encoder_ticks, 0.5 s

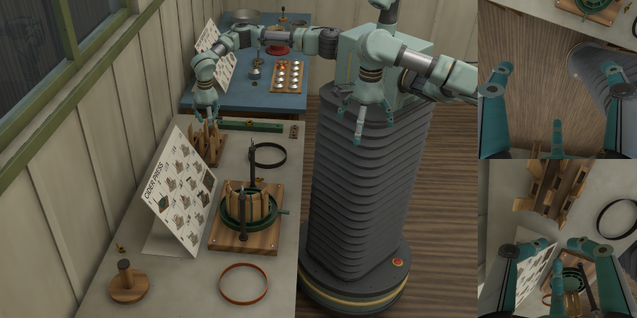R joints 86 64 -89 92 -125 105 46, 491 -432 953, 0 0 -100, -61 79 0, 36, tips 0 -26 146, 22 13 146, -22 13 146. L joints 127 47 -96 111 -104 127 -70, 399 230 1211, 0 0 -100, 0 -100 0, 142, tips 0 82 147, 71 -41 147, -71 -41 147. Torso joints 395. Base. Camera 1344 901 1926, -48 -64 -60, -79 62 -2
3022,2780,1038,3089,625,3242,2576,36,0,-26,146,22,13,146,-22,13,146,3493,2587,961,3306,870,3487,1256,142,0,82,147,71,-41,147,-71,-41,147,395,0,0,2048

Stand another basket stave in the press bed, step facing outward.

2921,2816,1037,2959,674,3106,2423,35,0,-26,147,23,13,146,-22,13,146,3493,2587,960,3305,869,3488,1255,142,0,82,147,71,-41,147,-71,-41,147,395,0,0,2048
